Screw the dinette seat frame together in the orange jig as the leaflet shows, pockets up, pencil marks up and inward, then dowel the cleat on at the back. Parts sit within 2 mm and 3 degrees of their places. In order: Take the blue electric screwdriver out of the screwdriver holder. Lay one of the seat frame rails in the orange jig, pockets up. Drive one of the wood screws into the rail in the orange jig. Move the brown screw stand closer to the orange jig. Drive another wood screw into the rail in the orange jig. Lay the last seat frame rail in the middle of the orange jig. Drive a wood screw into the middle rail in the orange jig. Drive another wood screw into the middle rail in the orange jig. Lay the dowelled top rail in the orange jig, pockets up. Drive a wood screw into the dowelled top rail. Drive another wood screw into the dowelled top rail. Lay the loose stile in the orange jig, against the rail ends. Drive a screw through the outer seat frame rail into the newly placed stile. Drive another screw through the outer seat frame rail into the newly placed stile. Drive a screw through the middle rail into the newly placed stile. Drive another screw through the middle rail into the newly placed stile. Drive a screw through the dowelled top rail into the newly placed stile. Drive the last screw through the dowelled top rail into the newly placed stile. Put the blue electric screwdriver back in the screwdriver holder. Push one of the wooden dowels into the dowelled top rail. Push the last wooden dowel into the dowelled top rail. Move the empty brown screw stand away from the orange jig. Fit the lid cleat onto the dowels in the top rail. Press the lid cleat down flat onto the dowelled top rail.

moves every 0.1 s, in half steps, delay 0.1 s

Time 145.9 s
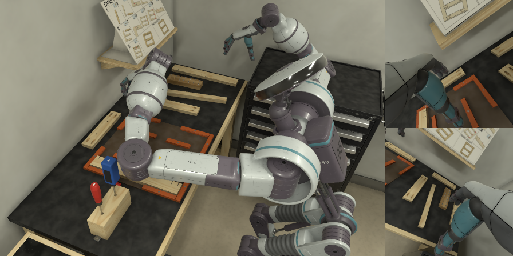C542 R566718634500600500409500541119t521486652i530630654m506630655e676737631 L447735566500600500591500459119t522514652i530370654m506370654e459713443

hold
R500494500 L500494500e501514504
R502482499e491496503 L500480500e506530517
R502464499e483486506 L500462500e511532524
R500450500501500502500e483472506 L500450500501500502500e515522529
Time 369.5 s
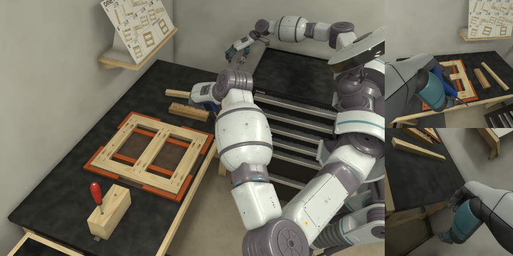C542 R575772714485597521405492469065t521515653i530600655m506600655e696696650 L522684491525586544594488469035t521470653i529414655m507415653e546677354

L503502620481506513500e411454626
L496514631481506513500e413462642
L494524636483504512500e425462646
L490532638485502512500e437468648
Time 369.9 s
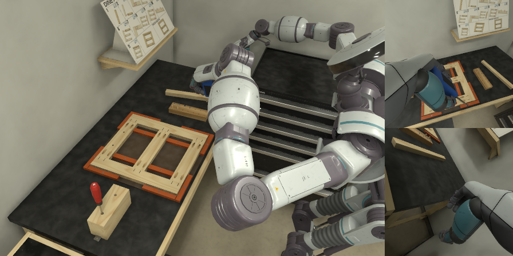C542 R575772714485597521405492469065t521515653i530600655m506600655e696696650 L522687519518594530594492467035t521470653i529414655m507415653e528668382

L487534634487502511500e449474648
L487536634489504510500e459486645
L486542633489504510500e469490643
L484546631489502510500e479490642
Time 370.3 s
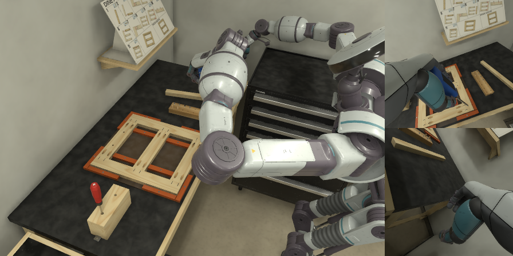C542 R576773714485597521405492469065t521515653i530600655m506600655e696696650 L518695546512597520594495465035t521470653i529414655m507415653e519664412

L482544632489502510500e487494641
L482546632491502510500e495500638
L482546632491502510500e502504635
L479548629493500509500e510508633
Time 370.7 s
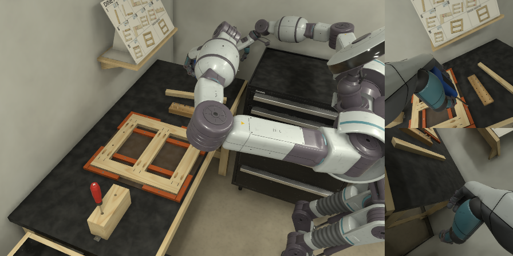C542 R575772714485597521405492469065t521515653i530600655m506600655e696696650 L514703569507599513593498464035t521470653i529414655m507415653e517662442

L479552629493502509500e516514632
L480548622493502509500e523514623
L483544611493502509500e527518616
L486534586496500508500e525514587
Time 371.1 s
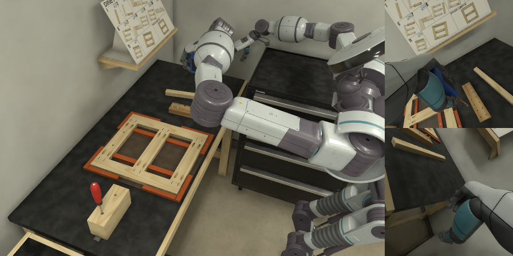C542 R575772714485597521405492469065t521515653i530600655m506600655e696696650 L509713595502600505593500463035t521470653i529414655m507415653e522665469

L489526559498500505500
L494508530
hold
hold
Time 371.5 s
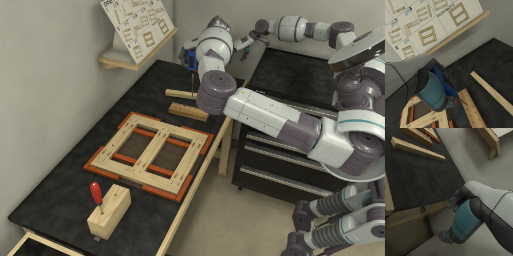C542 R575773714485597521405492469065t521515653i530600655m506600655e696696650 L508718606500600503593501463035t521470653i529414655m507415653e524667477

hold
L497516503503500501500
L494534506
L491550505
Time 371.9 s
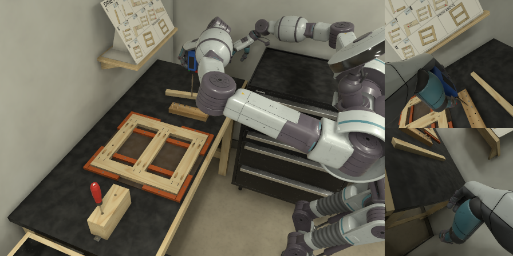C542 R576772714485597521405492469065t521515653i530600655m506600655e696696650 L507721606499600504593503463035t521470653i529414655m507415653e524669477

L491554505501502502500e496522501
L495552504
L499540503
L501524502
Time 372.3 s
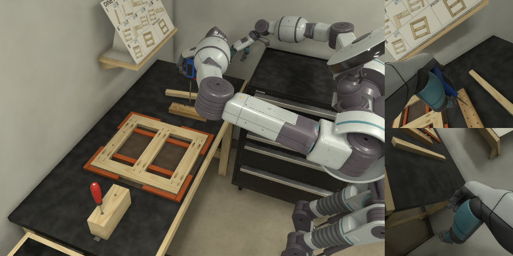C542 R575773714485597521405492469065t521515653i530600655m506600655e696696650 L505731607498600504593503462035t521470653i529414655m507415653e523674478

L502518499
L502512499
L500508500
L497504499
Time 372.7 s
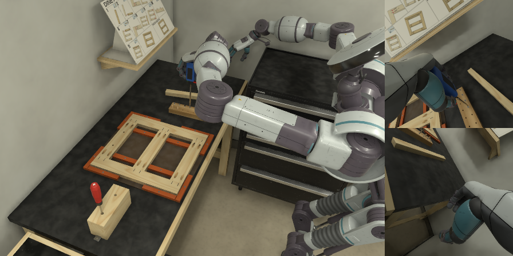C542 R575772714485597521405492469065t521515653i530600655m506600655e696696650 L506734607498600504593504462035t521470653i529414655m507415653e523676478

L495504498
L492504496
L492506496
L497508497
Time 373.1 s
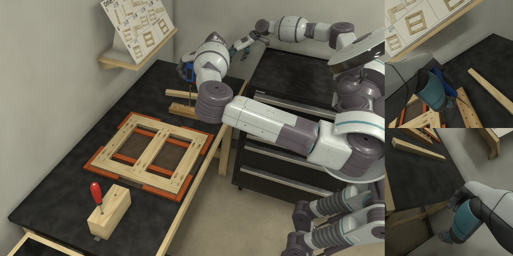C542 R576772714485597521405492469065t521515653i530600655m506600655e696696650 L505734607498600505593504462035t521470653i529414655m507415653e523676477

L502512499
L504514501
L505514502
L503514503
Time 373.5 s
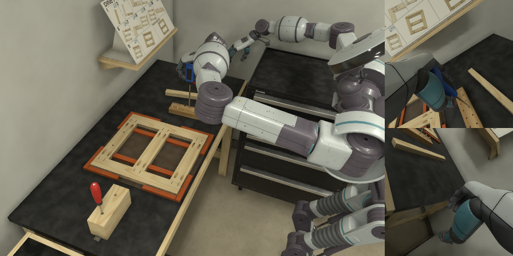C542 R576772714485597521405492469065t521515653i530600655m506600655e696696650 L505735606498600505593504462035t521470653i529414655m507415653e523677477

L501514504
L499508503
L498500501
L498488501
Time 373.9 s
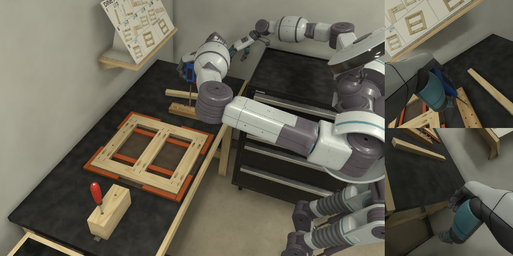C542 R576772714485597521405492469065t521515653i530600655m506600655e696696650 L506735607498600505593504462035t521470653i529414655m507415653e523677478

L499476498e503482501
L500464500e504472501
L501458497
L502452499
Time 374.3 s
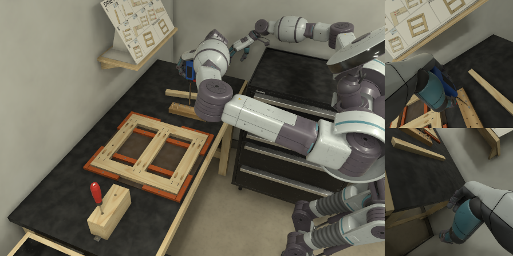C542 R575772714485597521405492469065t521515653i530600655m506600655e696696650 L505730607498600504593503462035t521470653i529414655m507415653e523673478

L502448499
L500464500
L500484500
hold
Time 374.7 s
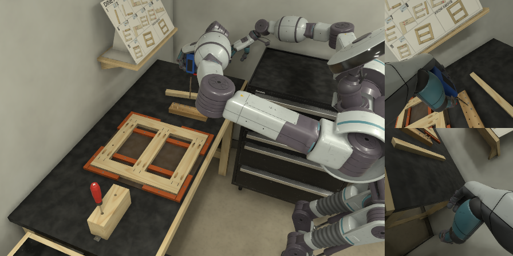C542 R575772714485597521405492469065t521515653i530600655m506600655e696696650 L505722607498600504593503462035t521470653i529414655m507415653e524670478

hold
L502520499497498499500
L502540499e499514504
L502552499e498522505
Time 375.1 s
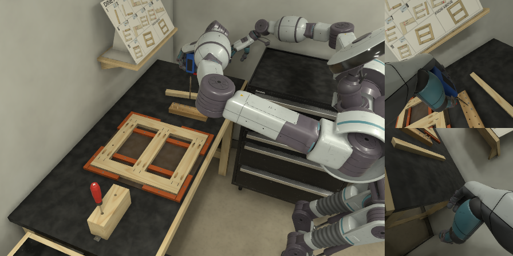C542 R575772714485597521405492469065t521515653i530600655m506600655e696696650 L506724607499600503593503463035t521470653i529414655m507415653e524671478

L499546498e496522501
L502536499e497516499
L502522499
L503510501
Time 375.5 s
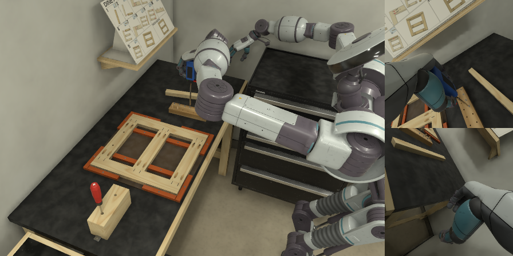C542 R575772714485597521405492469065t521515653i530600655m506600655e696696650 L506734607499600503593502463035t521470653i529414655m507415653e523675478

L502506499
L498504501
L496504499
L492502496
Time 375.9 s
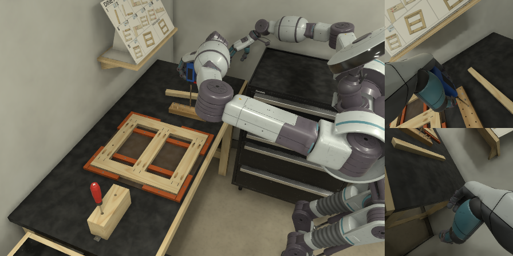C542 R576772714485597521405492469065t521515653i530600655m506600655e696696650 L506735607498600503593503463035t521470653i529414655m507415653e523676479

L492504495
L497508497
L503512497
L504512501498500501500
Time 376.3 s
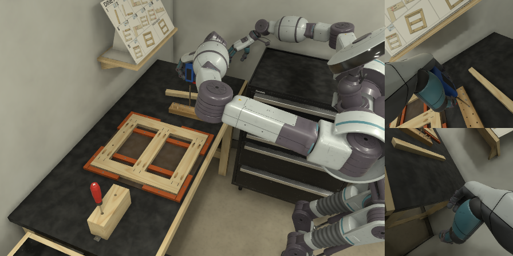C542 R576772714485597521405492469065t521515653i530600655m506600655e696696650 L505735606499600504593503463035t521470653i529414655m507415653e523676478

L505514502
hold
L501508504
L499502503
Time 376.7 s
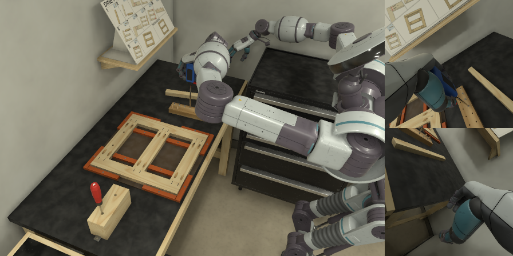C542 R576772714485597521405492469065t521515653i530600655m506600655e696696650 L506735606498600503593503463035t521470653i529414655m507415653e523676478

L499494503
L500484500
L500472500
L502462499
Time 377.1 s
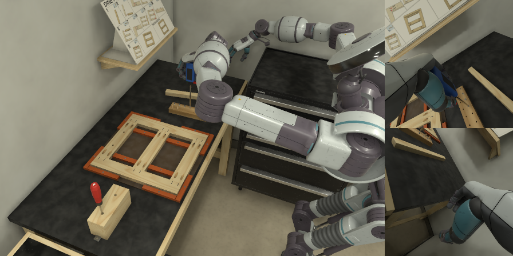C542 R575773714485597521405492469065t521515653i530600655m506600655e696696650 L505734607499600503593502463035t520470653i529414655m507415653e523675478

L502458499e504476499
L500450500e505472502
L500446500e506466498
L500464500e504480499
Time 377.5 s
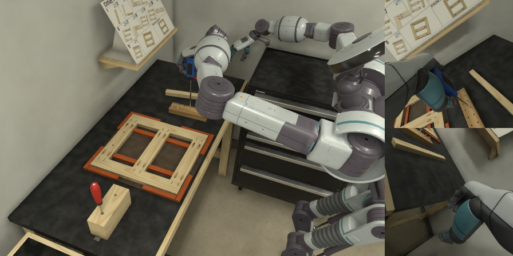C542 R575772714485597521405492469065t521515653i530600655m506600655e696696650 L506723607499600503593502463035t520470653i529414655m507415653e524670478

hold
hold
hold
hold
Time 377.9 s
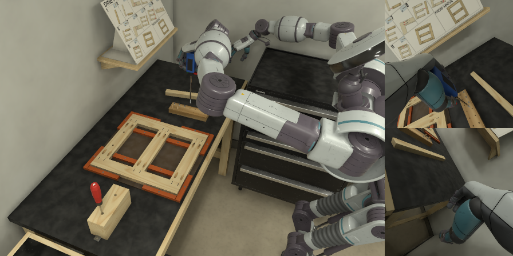C542 R575772714485597521405492469065t521515653i530600655m506600655e696696650 L505722607499600503593502463035t520470653i529414655m507415653e524669478

hold
L498482494502500499500
L492468484503498497500
L477468459510496492500
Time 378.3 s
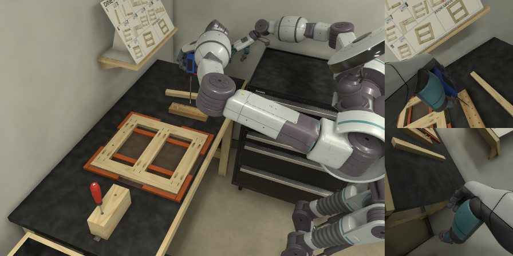C542 R575772714485597521405492469065t521515653i530600655m506600655e696696650 L505719606499600504593502464035t520470653i529414655m507415653e524668477

L464482434517494488500e468508412
L444500405524492485500e458530377
L433514386529490481500e458550347
L430526377530490476500e466564340
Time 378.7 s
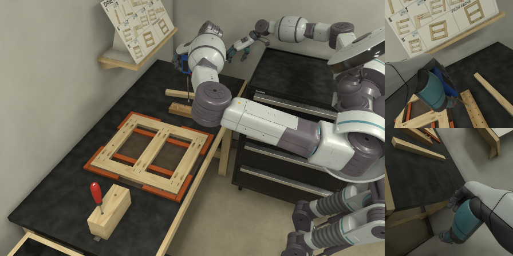C542 R576773714485597521405492469065t521515653i530600655m506600655e696696650 L495718589508598520595498469035t520470653i529414655m507415653e516674453

L432530376532490476500e479566337
L435538379532488476500e492574337
L437540378532488476500e505574343
L439544378532488476500e516572352
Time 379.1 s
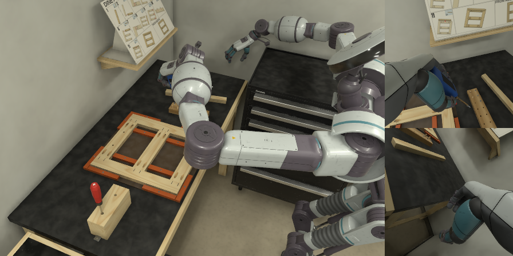C542 R576773714485597521405492469065t521515653i530600655m506600655e696696650 L482725565521588542596489475035t520470653i529414655m507415653e514688420

L439544378532490478500e527566358
L441552379532490478500e536566366
L442554381532488478500e544560374
L445558384534488477500e548558387
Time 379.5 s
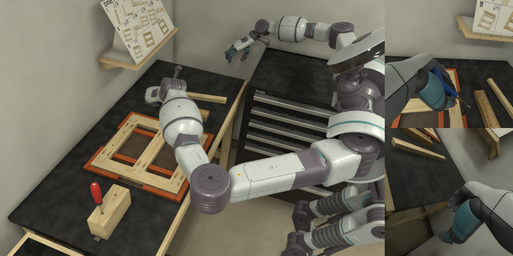C542 R575772714485597521405492469065t521515653i530600655m506600655e696696650 L472734543529574561596480478035t520470653i529414655m507415653e522702392

L448560385534488477500e554558396
L450566384534488475500e554554408
L450568386534488475500e554552421
L454572391534488477500e553558434
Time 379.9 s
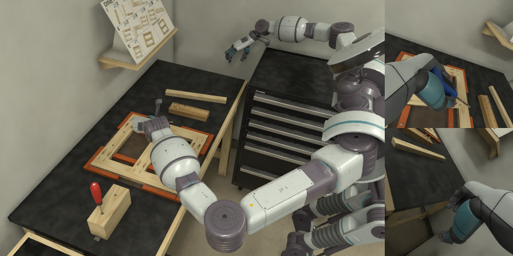C542 R575772714485597521405492469065t521515653i530600655m506600655e696696650 L462746520534551579593469480035t520470653i529414655m507414653e533713373

L460574402533490480500e550564450
L471580425525492482500e538564471
L480574452519492487500e528558488
L493564481512496491500e516548503
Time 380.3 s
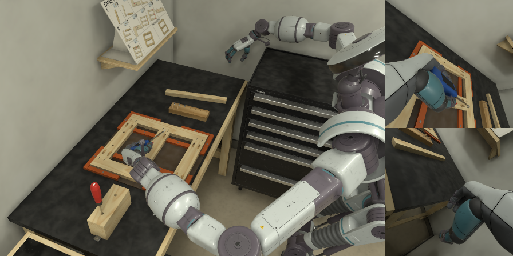C542 R575772714485597521405492469065t521515653i530600655m506600655e696696650 L454763501533528590590460479035t520470653i529414655m507414653e542726366

L500548500
L502524506
hold
hold
